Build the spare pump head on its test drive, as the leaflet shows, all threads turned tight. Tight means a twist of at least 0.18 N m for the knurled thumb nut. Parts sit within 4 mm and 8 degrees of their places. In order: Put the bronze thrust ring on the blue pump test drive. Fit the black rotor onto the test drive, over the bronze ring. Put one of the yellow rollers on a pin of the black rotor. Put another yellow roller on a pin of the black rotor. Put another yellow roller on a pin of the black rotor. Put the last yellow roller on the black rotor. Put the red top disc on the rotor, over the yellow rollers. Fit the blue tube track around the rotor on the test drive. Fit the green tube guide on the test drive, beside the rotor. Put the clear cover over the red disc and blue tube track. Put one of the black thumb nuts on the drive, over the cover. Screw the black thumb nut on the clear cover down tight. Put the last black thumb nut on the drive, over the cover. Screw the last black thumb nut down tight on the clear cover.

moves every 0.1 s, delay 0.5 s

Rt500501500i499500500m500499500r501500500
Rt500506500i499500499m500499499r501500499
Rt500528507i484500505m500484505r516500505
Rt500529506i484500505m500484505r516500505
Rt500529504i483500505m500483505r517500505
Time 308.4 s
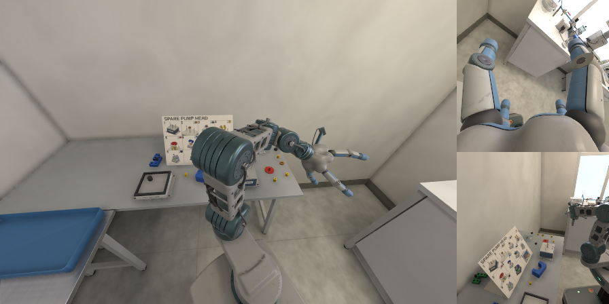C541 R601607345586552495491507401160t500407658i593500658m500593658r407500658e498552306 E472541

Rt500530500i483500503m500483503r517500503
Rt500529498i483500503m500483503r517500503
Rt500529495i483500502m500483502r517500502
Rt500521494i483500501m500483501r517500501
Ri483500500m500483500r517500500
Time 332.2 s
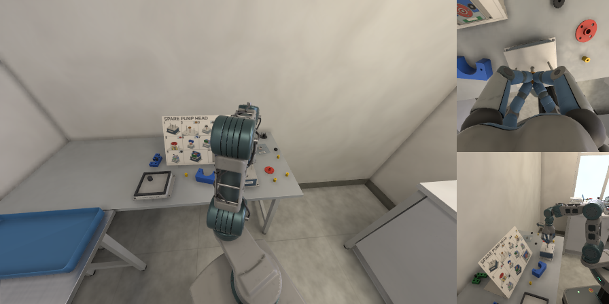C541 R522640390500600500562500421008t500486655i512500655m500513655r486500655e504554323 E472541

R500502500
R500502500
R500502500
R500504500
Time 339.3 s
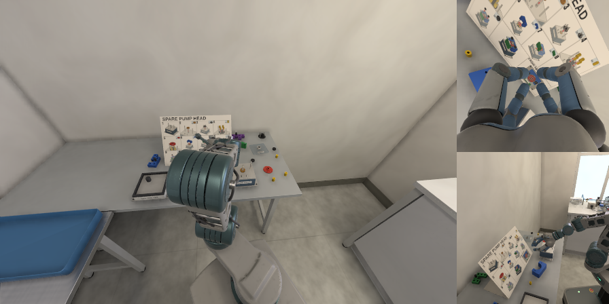C541 R479628402474560575595503530028t500476657i524500657m500524658r476500657e489553292 E472541

R501500500 B489501443
B488501439
B487501435
B486501430
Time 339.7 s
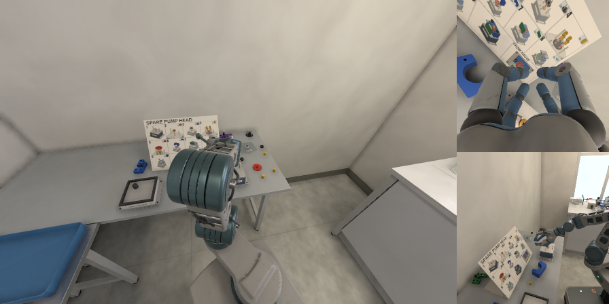C541 R479628402474560575595503530028t500476657i524500657m500524658r476500657e490553292 E472541

B485501426
B485501423
B484501421
B484501419
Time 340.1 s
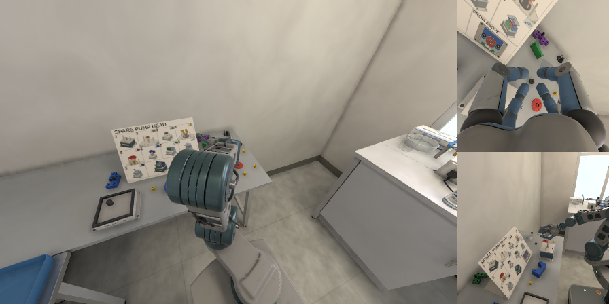C541 R479628402475560576596503529028t500476657i524500657m500524658r476500657e489553292 E472541

R501499500 B484501418
B484502418
B484502419
B484502420
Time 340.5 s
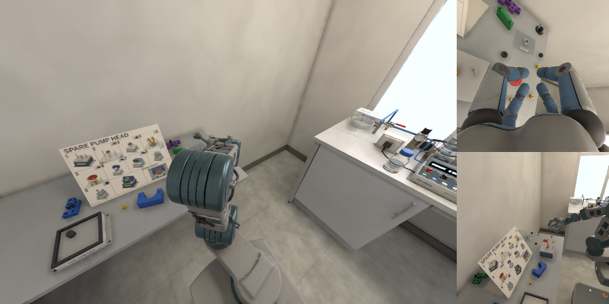C541 R479628402475560576596503529028t500476657i524500657m500524658r476500657e490553292 E472541

B484502423
B485501425
B486501428
B486501430
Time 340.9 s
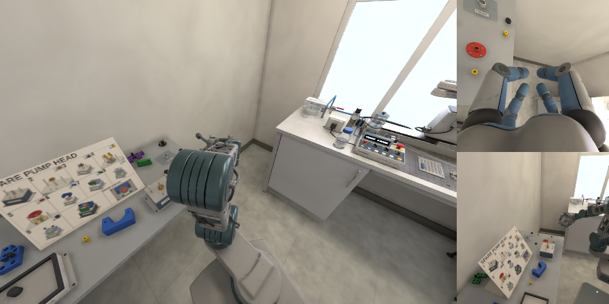C541 R479628402475560576596503529028t500476657i524500657m500524658r476500657e489553292 E472541

B487501434
R500500499 B488501440
B489501445
R499500500 B490501450
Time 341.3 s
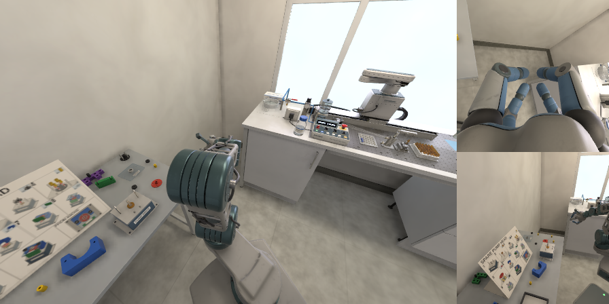C541 R479628402475560576596503529028t500476657i524500657m500524658r476500657e489553292 E472541

B492501456
R499500500 B493501463
B494501470
B495501476
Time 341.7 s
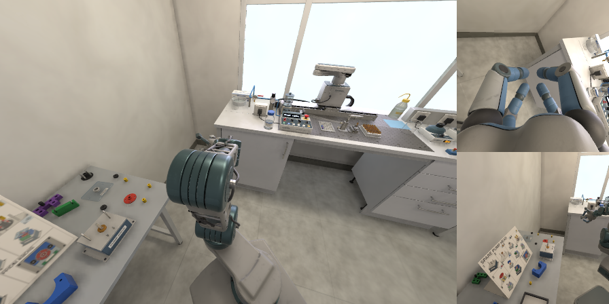C541 R479628402475560576596503529028t500476657i524500657m500524658r476500657e489553292 E472541

B497501483
R499500500 B499501491
B501501499
B507501509
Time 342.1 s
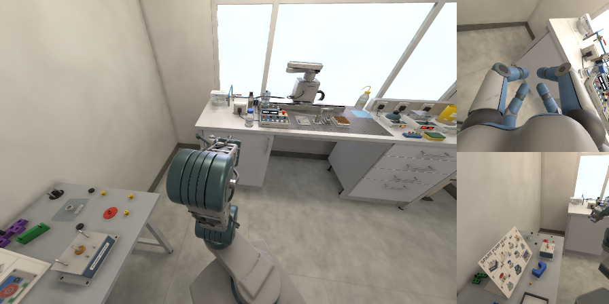C541 R479628402475560576596503529028t500476657i524500657m500524658r476500657e489553292 E472541

B515501521
R498501501500499500500 B525501533
R498501500 B533502541
B540502550
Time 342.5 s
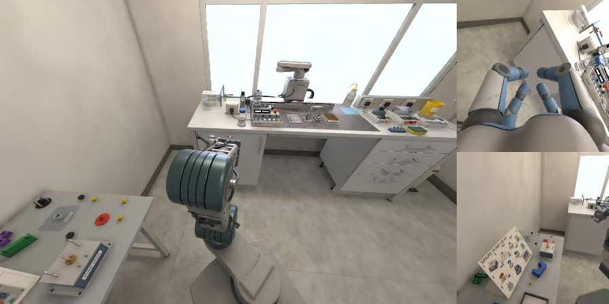C541 R479628402475560576596503529028t500476657i524500657m500524658r476500657e489553292 E472541

R499500500 B545503558
B549503565
R499500500 B552504570
B553504571
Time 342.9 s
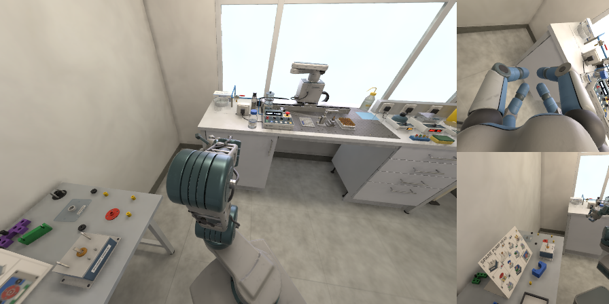C541 R478628402474560576595503530028t500476657i524500657m500524658r476500657e489553292 E472541

B552504571
B550503567
B546503562
B541503555
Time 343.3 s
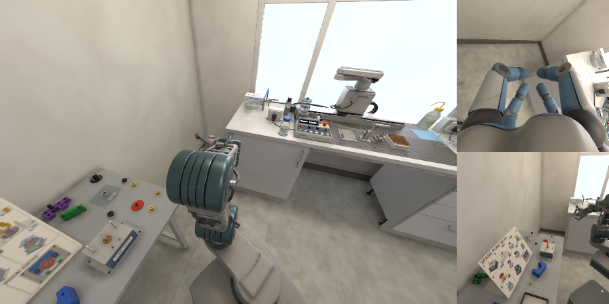C541 R478628402474560576595503530028t500476657i524500657m500524658r476500657e489553291 E472541

B535502546
B527501533
B518501522
R502499499 B509501511
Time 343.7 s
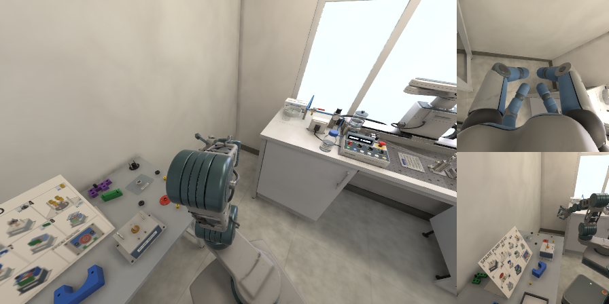C541 R478628402474560575595503530028t500476657i524500657m500524658r476500657e489553291 E472541

R502499500
R502500500
hold
hold
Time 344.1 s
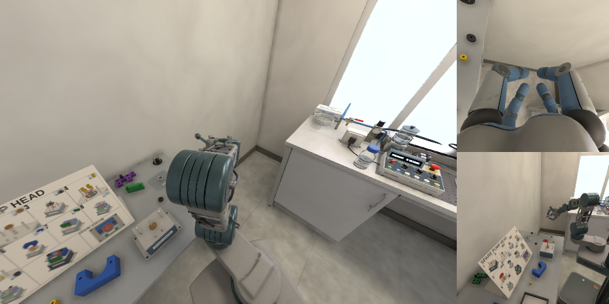C541 R479628402474560576595503530028t500476657i524500657m500524658r476500657e490553291 E472541

hold
hold
hold
hold
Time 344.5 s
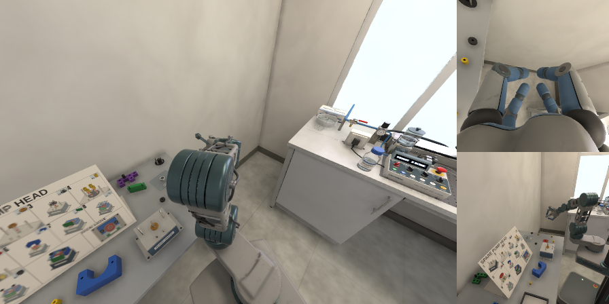C541 R479628402474560576595503530028t500476657i524500657m500524658r476500657e490553292 E472541

hold
hold
B500500500 E508502
E532506
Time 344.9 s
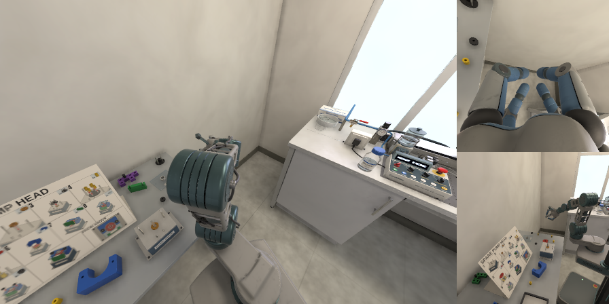C541 R479628402474560576595503530028t500476657i524500657m500524658r476500657e490553292 E472541

E564512
E594518
E612522
E612522
E595518
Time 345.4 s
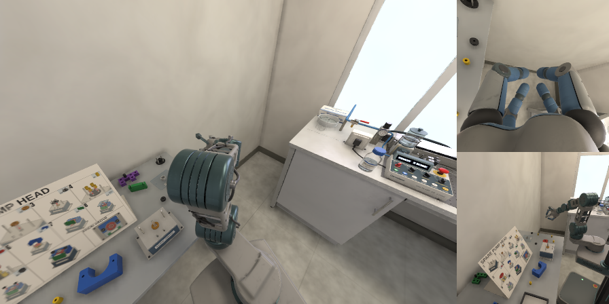C542 R482628402476560576596503528028t500476657i524500657m500524658r476500657e491553292 E473541

E562512
hold
hold
hold
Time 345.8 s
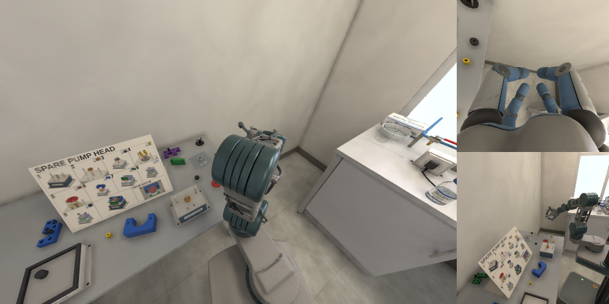C546 R552626396507560580599503489028t500476657i524500657m500524658r476500657e516551291 E496546

hold
hold
hold
R497501504500498499500
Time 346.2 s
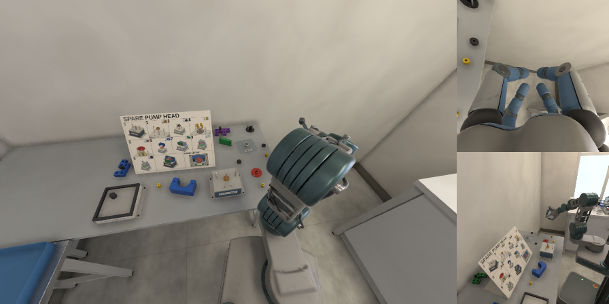C549 R595625377528560575593503462028t500476657i524500657m500524658r476500657e532550285 E511549

R494503509499496497500
R489507518498493494500e506497512
R483510527498489492500e508497519
R477514535497485490500e513499523
R474515542495481490500
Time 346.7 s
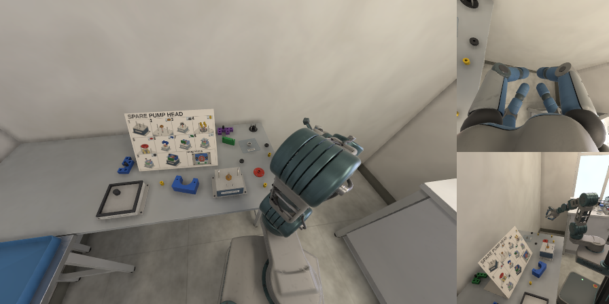C549 R595625377528560575593502463028t500476657i524500657m500524658r476500657e533550285 E512549

R471516547494478491500
R470517549493476492500
R469517549493474496500
R470516548492473499500
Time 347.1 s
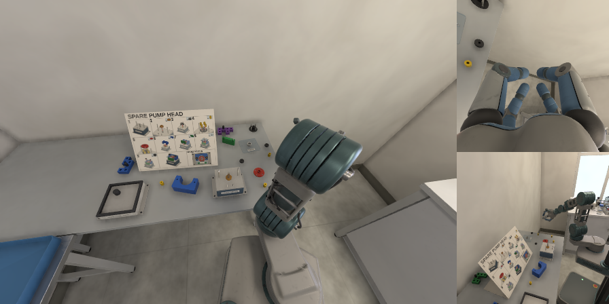C549 R587630390522560577598489481028t500476657i524500657m500524658r476500657e537549292 E512549

R473516547492472503500
R475515545492471506500
R479513538494474508500
R483511531496478509500
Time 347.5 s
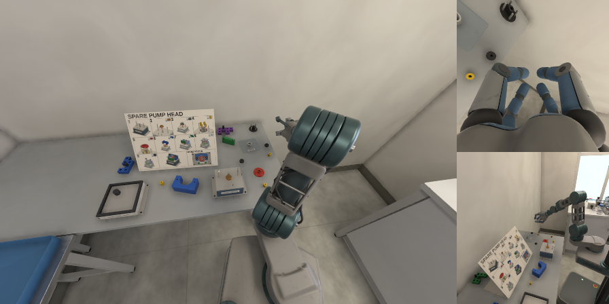C549 R575637409503566575597480514028t500476657i524500657m500524658r476500657e548552308 E512549

R486508524498482508500
R490507518499486507500
R494504512499491505500
R497502507500495503500
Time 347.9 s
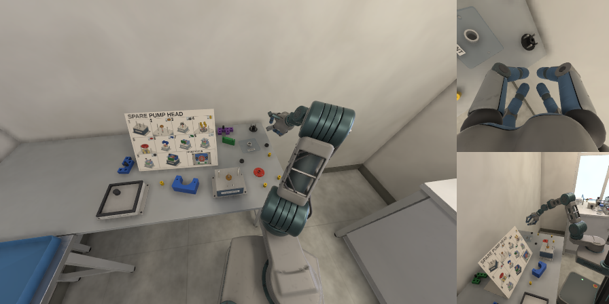C549 R563644427471573561585490552029t500476657i524500657m500524658r476500657e563563328 E512549

R498500503
hold
hold
hold
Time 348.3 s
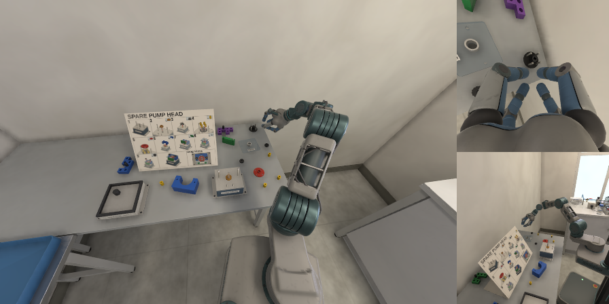C549 R558647435452572551572499569029t500476657i524500657m500524658r476500657e574577340 E512549

Rt500486500i507500499m500506499r508500499
Ri509500501r515500493
Rt500487500i510500501m500507499
Ri511500501m500509500r514500492
Ri511500501m500510501r513500492
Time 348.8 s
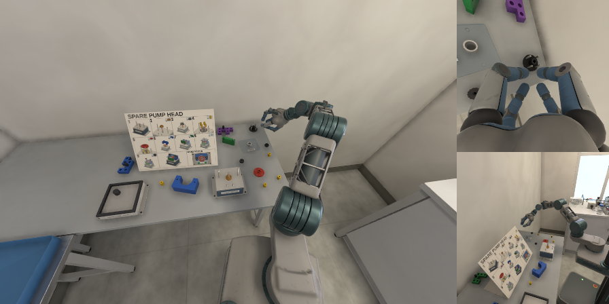C549 R557647436451571550571500570029t500476657i524500657m500524658r476500657e575579341 E512549

Ri511500501r513500491
Ri511500500r513500490
Ri511500500m500502500r512500490
Ri511500500r511500490
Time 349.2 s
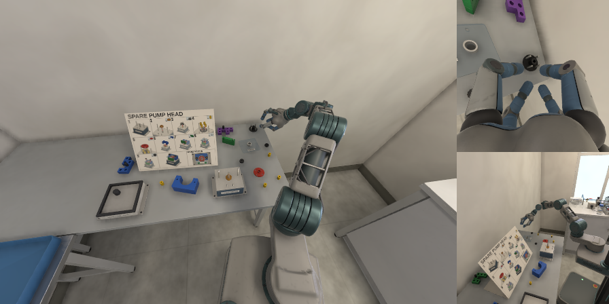C549 R557647436451571550571500570050t500462657i534500658m500531657r491500651e575579341 E512549

Ri511500499r511500489
Ri511500499r510500489
Ri509500499r509500488
Rr509500488
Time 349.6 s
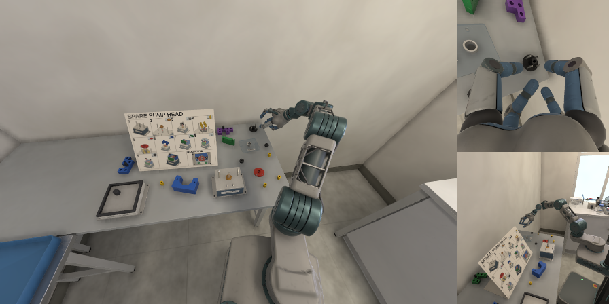C549 R557647436451571551571500570059t500461658i548500659m500539658r507500639e575579341 E512549

Rr506500490
Rr504500491
Rr502500493
Rr501500494
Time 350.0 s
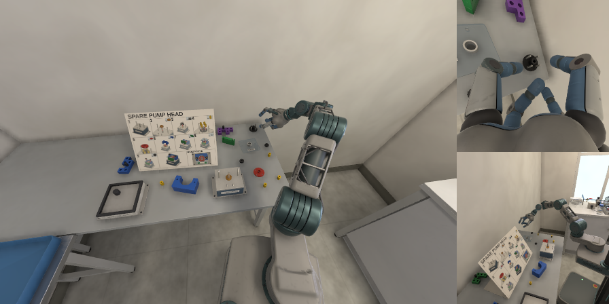C549 R557647436451571551571500570059t500461658i559500658m500539658r518500628e575579341 E512549

Rr501500494
Rr501500494
Rr500500494
Rr500500494
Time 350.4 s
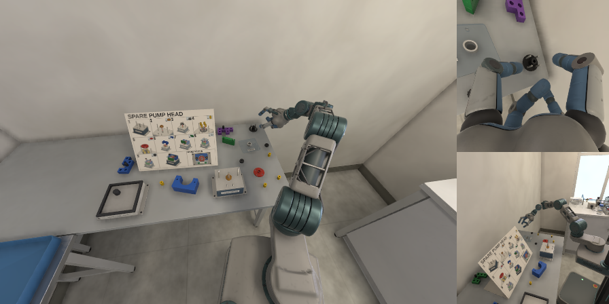C549 R557647436451571551571500570059t500461658i561500658m500539658r524500617e575579341 E512549

R499501501r500500495
R497503503r500500495
R493506507500499500500r500500495
R485512514r499500495
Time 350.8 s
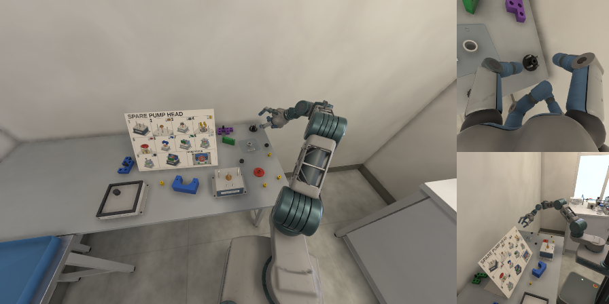C549 R557647436451571551571500570059t500461658i561500658m500539658r525500610e575579341 E512549

R479518520r499500495
R476522524500500501500r499500496
R478523523
R484523517r500500499
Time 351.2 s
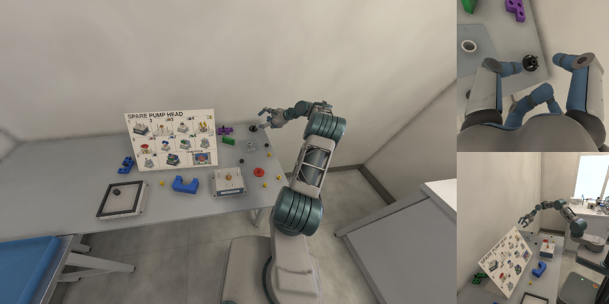C549 R555649438450571550571500571059t500461658i561500658m500539658r524500603e575581343 E512549

R489521511
R494515506
R498510503
R499505501
